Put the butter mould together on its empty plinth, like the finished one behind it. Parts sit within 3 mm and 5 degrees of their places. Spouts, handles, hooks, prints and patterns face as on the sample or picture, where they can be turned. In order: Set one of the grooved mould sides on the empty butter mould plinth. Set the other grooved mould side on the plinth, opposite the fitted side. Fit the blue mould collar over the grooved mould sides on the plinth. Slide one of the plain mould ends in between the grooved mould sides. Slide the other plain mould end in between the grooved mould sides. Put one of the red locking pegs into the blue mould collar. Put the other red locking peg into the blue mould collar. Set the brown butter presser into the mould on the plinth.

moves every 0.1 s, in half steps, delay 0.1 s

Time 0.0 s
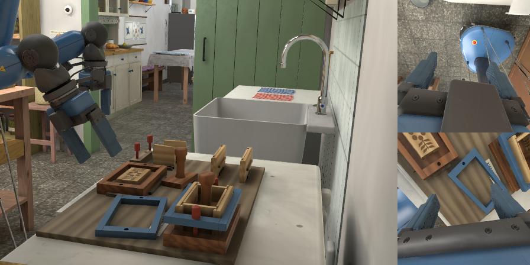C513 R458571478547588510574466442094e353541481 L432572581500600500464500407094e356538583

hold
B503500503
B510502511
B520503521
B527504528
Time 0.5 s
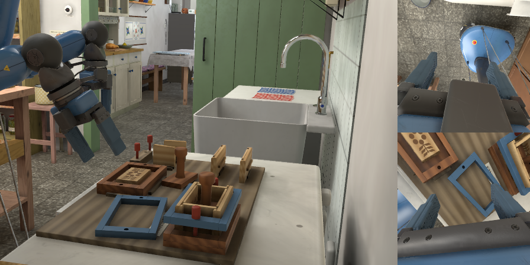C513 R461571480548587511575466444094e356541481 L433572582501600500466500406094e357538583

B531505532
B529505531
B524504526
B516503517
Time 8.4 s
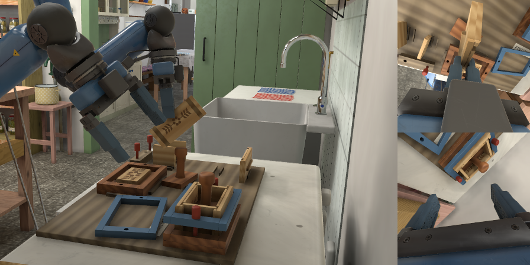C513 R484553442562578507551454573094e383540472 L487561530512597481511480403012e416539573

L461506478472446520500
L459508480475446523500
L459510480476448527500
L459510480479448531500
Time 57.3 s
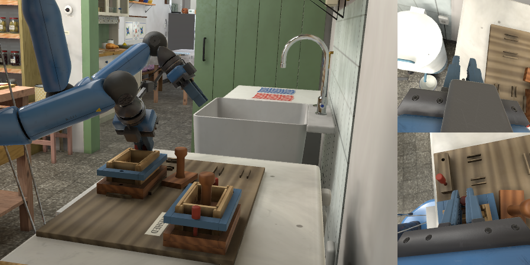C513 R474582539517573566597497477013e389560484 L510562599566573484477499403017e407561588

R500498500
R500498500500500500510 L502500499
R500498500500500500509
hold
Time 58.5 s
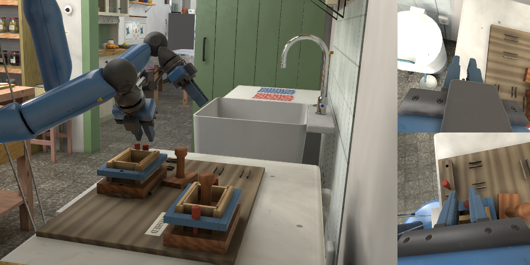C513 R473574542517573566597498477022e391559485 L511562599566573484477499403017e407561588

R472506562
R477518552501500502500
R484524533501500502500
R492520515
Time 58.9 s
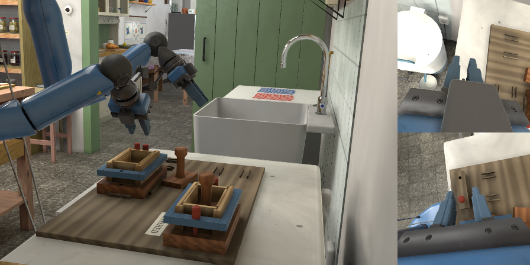C513 R467576554515574565597500477031e389559487 L511562599566573484477499403017e407561588

R495512505
hold
R500500500
hold
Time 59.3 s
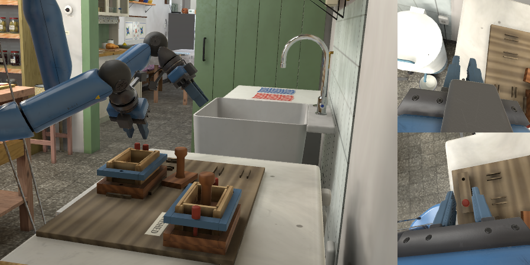C513 R467578556515574565597500477031e388560487 L511562599566573484477499403017e407561588

R500502500
R500516500
R500530500
R500532500
R499528498
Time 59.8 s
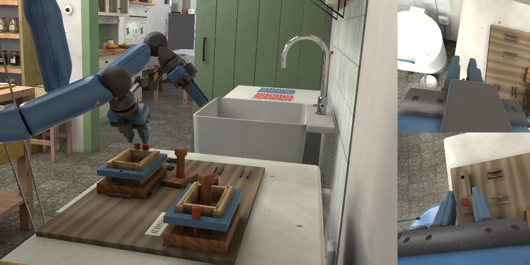C513 R467582556515574565597500477031e387560487 L511562599566573484477499403017e407561588

R499518498
R500506500
hold
R500500500498502501469
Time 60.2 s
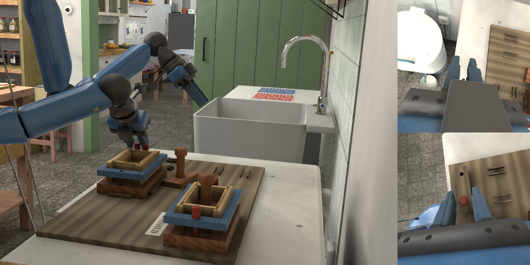C513 R467586556515574565597500477031e386560487 L511562599566573484477499403017e407561588

hold
R500500500500500500500
hold
hold
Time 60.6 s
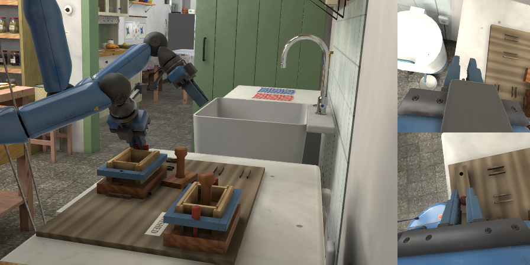C513 R467586556515574565597500477014e386560487 L511562599566573484477499403017e407561588

hold
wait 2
R500486500
R500472500
R500462500
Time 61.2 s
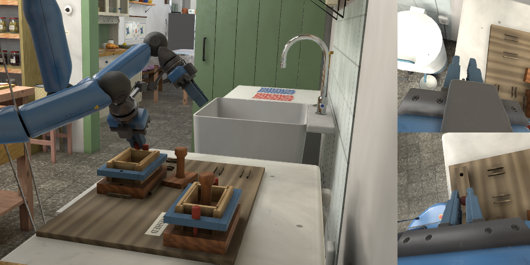C513 R467584556516574565597500477014e387560487 L511562599566573484477499403017e407561588

R499456498
R499446490500502500500
R500438477500504500500
R500438448500510500500
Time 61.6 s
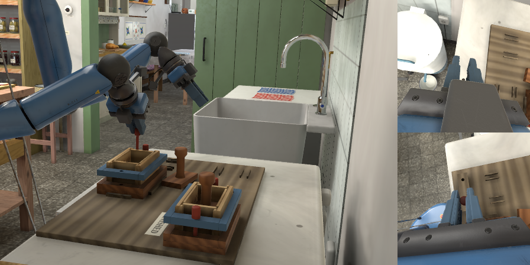C513 R467573554516574565597500475014e389559487 L511562599566573484477499403017e407561588

R499444421500516500500
R498458403501520502500
R499474390501522502500
R499486386500522500500
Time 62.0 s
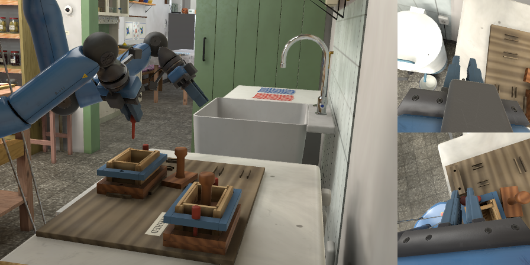C513 R467561532526574562592501461014e385560483 L511562599566573484477499403017e407561588

R500498388498522501500
R500510394498522501500
R500518402498520501500
R498526419500516500500
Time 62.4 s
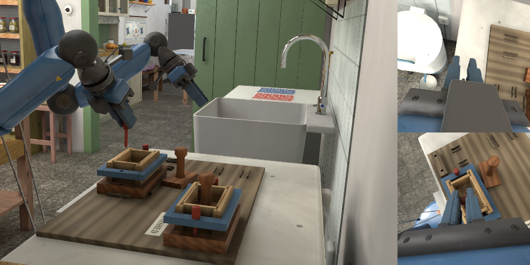C513 R466562509535574557585501447014e378561479 L511562599566573484477499403017e407561588

R500532440500512500500
R501532465498508501500
R500526485
R501514496
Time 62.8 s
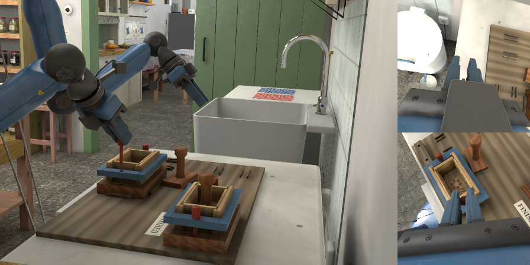C513 R466568500538575554581501442014e374562479 L511562599566573484477499403017e407561588

R499504498
hold
hold
R500504500499500496500
R500508500496500495500
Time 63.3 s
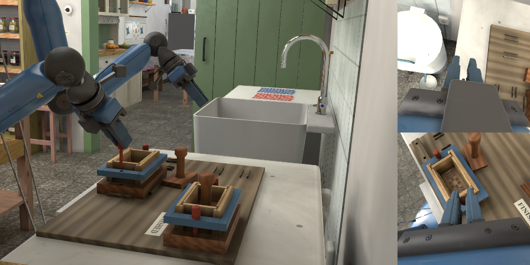C513 R466569500539575554581500442014e373562479 L511562599566573484477499403017e407561588

R500510500
R500512500
R500516500
R498518501
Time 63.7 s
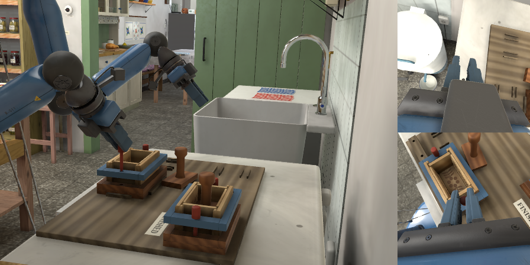C513 R466572500540575553581498442014e371562479 L511562599566573484477499403017e407561588

R498522501
R498526501
R498524501
R500520500
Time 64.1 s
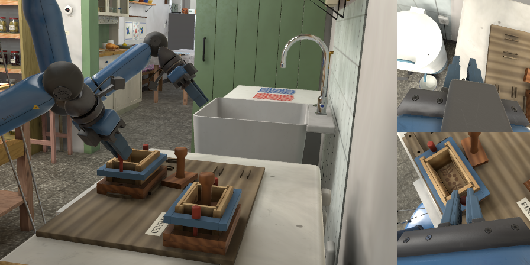C513 R466577500540575553581498442014e368562479 L511562599566573484477499403017e407561588

R500522500
R500524500
R500522500
R500524500 L500500500
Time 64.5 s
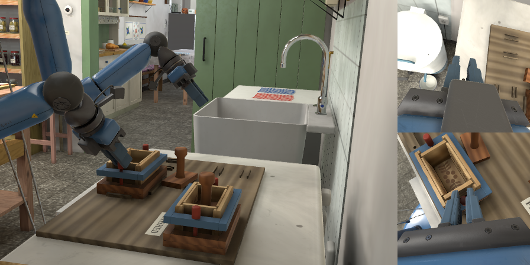C513 R466581500540574553581498442014e367562480 L511562599566573484477499403017e407561588

R500522500
hold
hold
R500508500
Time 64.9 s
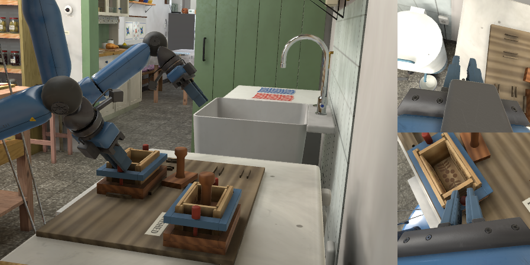C513 R466582500541574553581497442014e366562480 L511562599566573484477499403017e407561588

R500500500500500500500
hold
R500498500500500500510
R500498500499500498509
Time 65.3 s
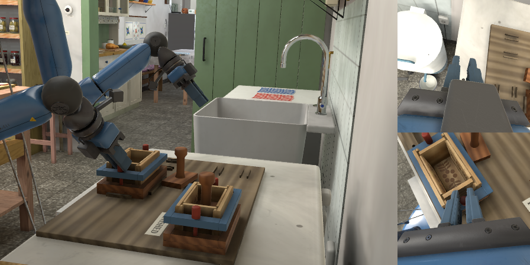C513 R466582500541574554581497442014e366562480 L511562599566573484477499403017e407561588

hold
hold
R500498500
R500486500
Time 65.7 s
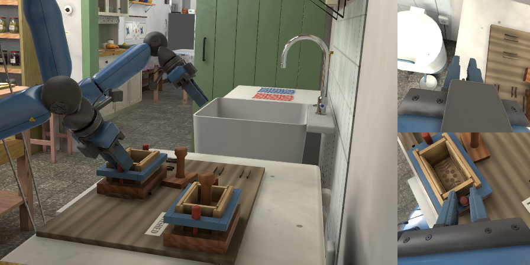C513 R466582500541574553581496442023e366562480 L511562599566573484477499403017e407561588

R502470501
R514460513500502500500
R530456525502506501524
R558462544502510501500
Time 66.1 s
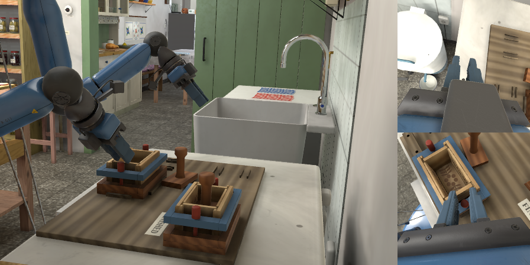C513 R468575502542574553580497441023e371562479 L511562599566573484477499403017e407561588

R580472563502514501500
R591482572502516501500
R590490570502516499500
R577496562504512499500
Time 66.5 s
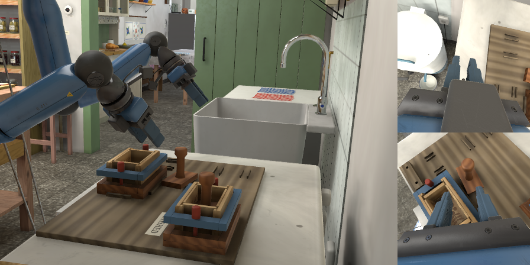C513 R486570516547573550574499433047e388560481 L511562599566573484478499403017e407561588

R561504549504510499500
R542510532502508499500
R524514518500506500500
hold
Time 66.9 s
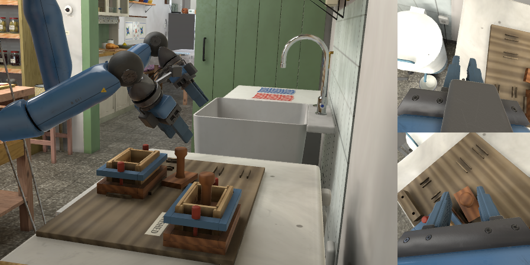C513 R497571525550573548569500428047e395558484 L511562599566573484477499403017e407561588

R502502499
hold
R500500500
R500502500
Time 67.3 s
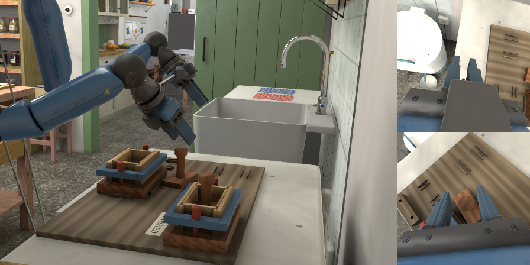C513 R499572526550573547568500427047e396558484 L511562599566573484477499403017e407561588

R500510500
R500520500
R498530501
R498534501
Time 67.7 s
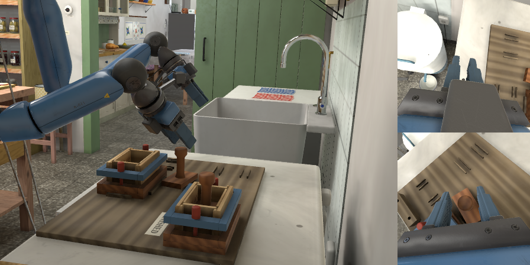C513 R499575526550573547568500427047e395558484 L511562599566573484477499403017e407561588

R500528500
R499518498
R499510498
hold
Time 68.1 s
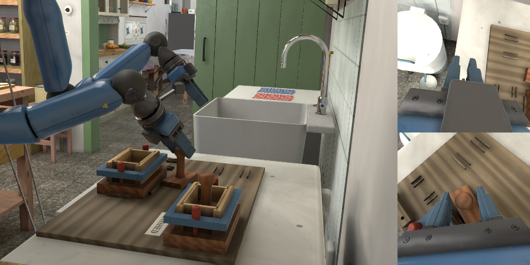C513 R499581526550573547569500427047e393559484 L511562599566573484477499403017e407561588

hold
R500500500500498500460
R500500500500498500460
R500500500500500500460
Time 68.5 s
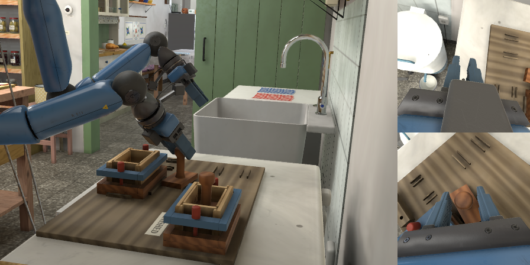C513 R499581526550573547569500428047e393559484 L511562599566573484477499403017e407561588

hold
R498500501500500500460
hold
hold
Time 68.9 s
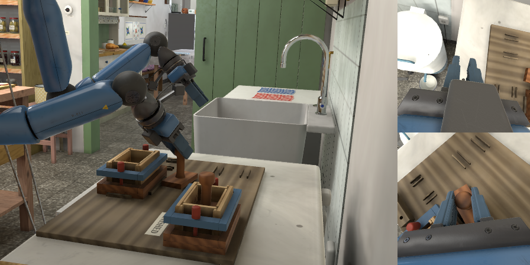C513 R498581526550573547569500428029e393559484 L511562599566573484477499403017e407561588

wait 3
R500486500
R500472500
R500456500
R500442500
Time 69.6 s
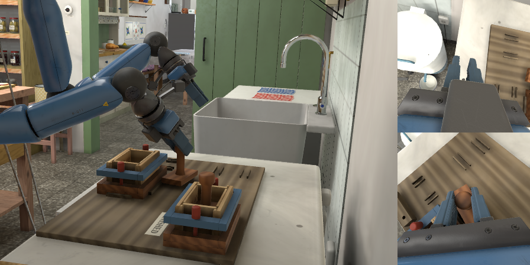C513 R498577526550573547569500428029e395558484 L511562599566573484477499403017e407561588

R496434499
R487430497500498500500
R462440492500492500500
R436454485500486500500
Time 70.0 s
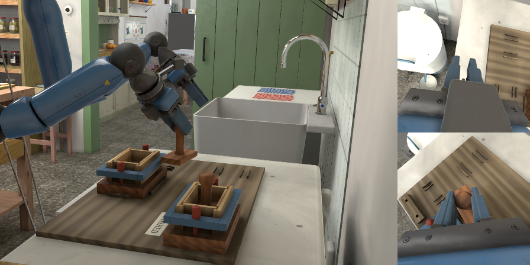C513 R497564525550573548569500428029e398557485 L511562599566573484477499403017e407561588

R416472480500482500500
R407484478500480500500
R418500481502484499500
R436514487500488500500
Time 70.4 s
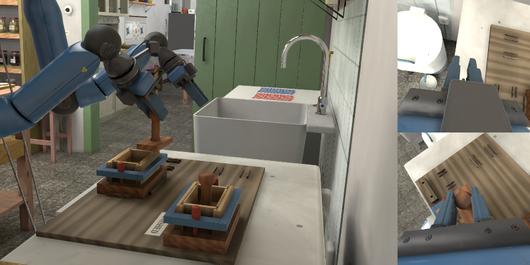C513 R478557521543572554578499438029e386560481 L511562599566573484477499403017e407561588

R460522492501492502500
R482522497501494502500
R493514498
hold
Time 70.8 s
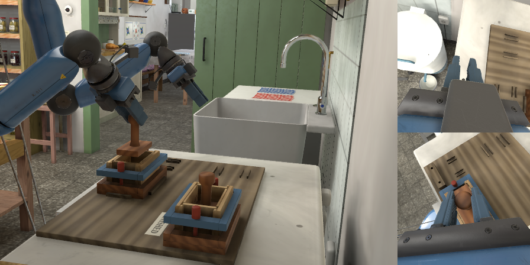C513 R471561519540572556582500442029e380561480 L511562599566573484477499403017e407561588

hold
hold
R501502502499502498500
R503506503
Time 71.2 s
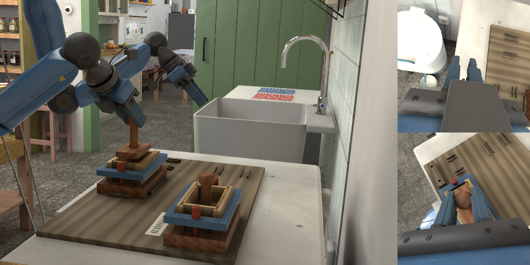C513 R470562519540572556582499442029e379561480 L511562599566573484477499403017e407561588

R501510502
R500512500
R500516500
R500520500
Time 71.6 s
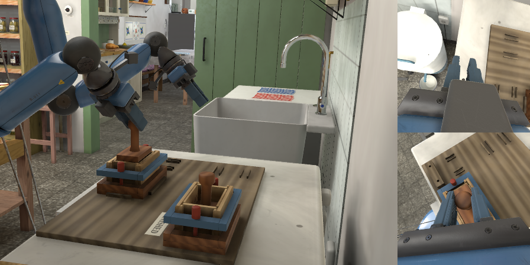C513 R471564520541572556581499442029e378561480 L511562599566573484477499403017e407561588

R498524501
R500526500
R500528500
R499528498
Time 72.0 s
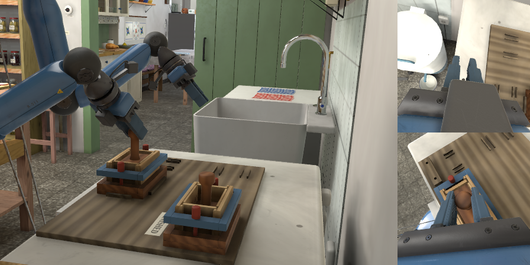C513 R471570520541572556581499442029e376562480 L511562599566573484477499403017e407561588

R498522499
R500514500
R500508500
R500504500
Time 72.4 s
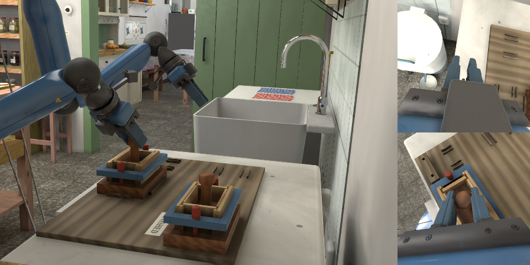C513 R471574520541572556581499442029e373562480 L511562599566573484477499403017e407561588

R500502500
hold
hold
R498500501500500500512
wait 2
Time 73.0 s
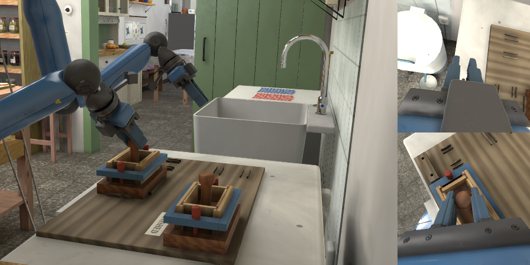C513 R471575520541572556581499442029e373562480 L511562599566573484477499403017e407561588

hold
R500498500500500500519
R502488499
R502474499
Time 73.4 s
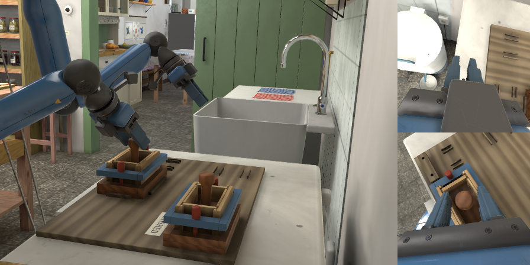C513 R471575520541572556581499442055e373562480 L511562599566573484477499403017e407561588

R499462498
R496454495
R484450480
R473450462
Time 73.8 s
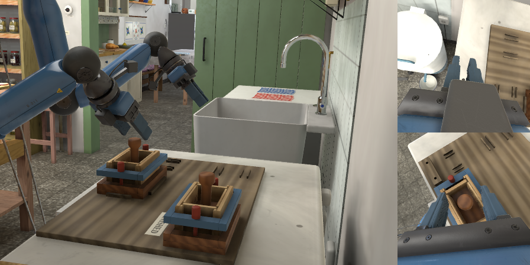C513 R470567519541572556581499442060e376562480 L511562599566573484477499403017e407561588

R469460457
R470474459500500500500
R474486468
R484492480
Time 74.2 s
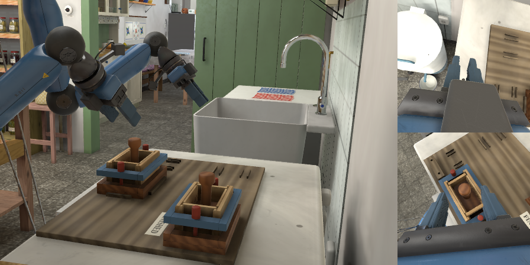C513 R464558510541572556581499442060e375562479 L511562599566573484477499403017e407561588

R493496491
hold
hold
hold
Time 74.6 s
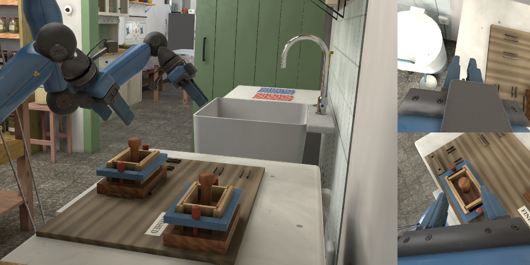C513 R462557508541572556581499442060e374562479 L511562599566573484477499403017e407561588

hold
hold
R500498500
hold
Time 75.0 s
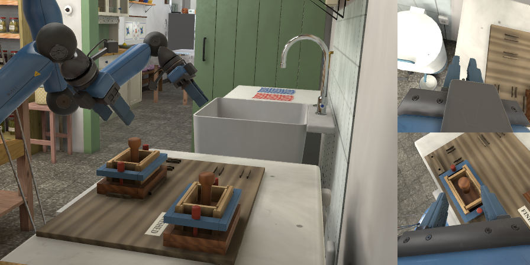C513 R462557508541572556581499442060e374562479 L511562599566573484477499403017e407561588

hold
hold
hold
hold
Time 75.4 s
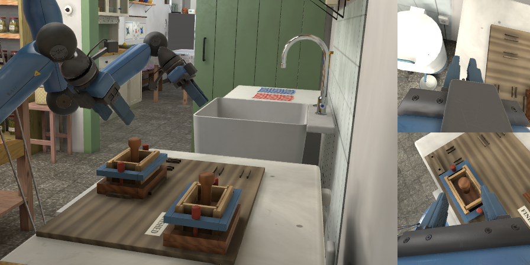C513 R462557508541572556581499442060e374562479 L511562599566573484477499403017e407561588

done
